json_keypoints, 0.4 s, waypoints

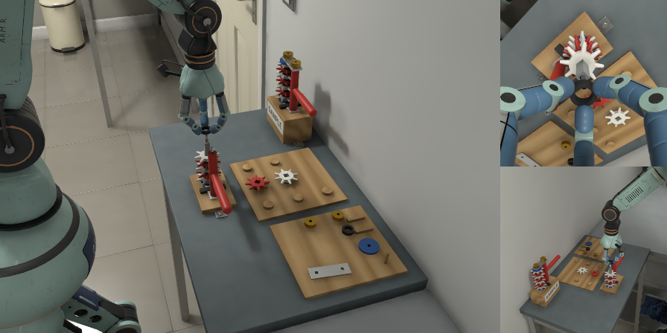R 344 69 172, 1 2 -100, 94 35 2, 20, tips 0 -18 147, 16 9 147, -16 10 146. Base. Camera 172 -846 771, 23 76 -61, 96 -29 0
{"arm": {"points": [343.4, 66.4, 292.0, 325.5, 62.1, 171.7, 363.1, 76.2, 172.4], "thumb": [0.0, -17.9, 146.8], "index": [15.5, 8.7, 146.6], "middle": [-15.8, 9.8, 146.3]}, "base": [0.0, 0.0, 0.000]}

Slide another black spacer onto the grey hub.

{"arm": {"points": [343.5, 66.0, 268.8, 332.6, 64.8, 148.6, 356.2, 73.6, 149.0], "thumb": [0.0, -14.6, 145.6], "index": [10.5, 6.7, 144.6], "middle": [-13.8, 6.8, 145.3]}, "base": [-0.1, 0.1, 0.000]}
